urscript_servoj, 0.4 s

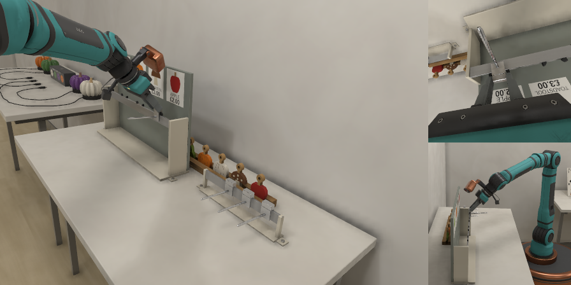R joints -24 -2 105 -35 51 60, 714 187 988, 61 -22 -76, 33 94 0, 29. Camera -36 -448 1271, 81 45 -38, 50 -86 7
servoj([-0.4275, -0.0415, 1.8331, -0.6157, 0.8967, 1.0417])
rq_move(188)

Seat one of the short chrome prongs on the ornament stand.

servoj([-0.4274, -0.0386, 1.8476, -0.6242, 0.8825, 1.0538])
rq_move(254)
